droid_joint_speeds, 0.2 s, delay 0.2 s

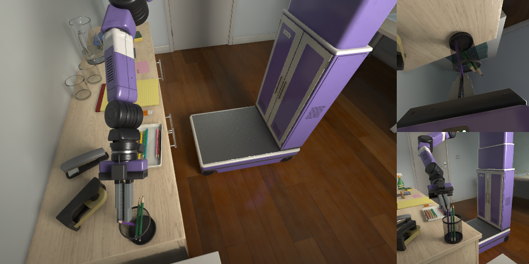R joints -32 70 -114 51 -143 7 -126, 673 718 130, 13 81 -58, -99 16 0, 7. Torso joints 512. Camera 512 894 649, -11 -62 -78, -98 19 -1

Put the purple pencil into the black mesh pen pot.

[0.00, 0.00, 0.00, 0.00, 0.00, 0.00, 0.00, 0.84, 0.000]
